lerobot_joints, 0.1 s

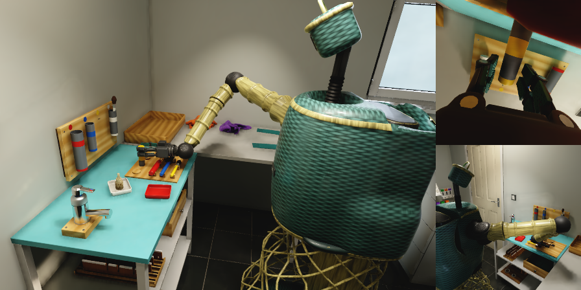R joints 110 57 33 116 -26 64 134, 821 -379 104, 100 -5 -8, 5 100 0, 49. Torso joints 623. Base. Camera 380 900 731, 3 -91 -40, -100 -7 7
{"j1.pos": 109.6, "j2.pos": 56.7, "j3.pos": 32.8, "j4.pos": 115.7, "j5.pos": -25.8, "j6.pos": 64.4, "j7.pos": 133.6, "grip.pos": 44, "t1.pos": 622.9, "forward.pos": 0.0, "left.pos": 0.0, "turn_left.pos": 0.0}

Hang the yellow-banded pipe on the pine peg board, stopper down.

{"j1.pos": 109.6, "j2.pos": 56.6, "j3.pos": 32.8, "j4.pos": 115.7, "j5.pos": -25.7, "j6.pos": 64.4, "j7.pos": 133.7, "grip.pos": 8, "t1.pos": 622.9, "forward.pos": 0.0, "left.pos": 0.0, "turn_left.pos": 0.0}
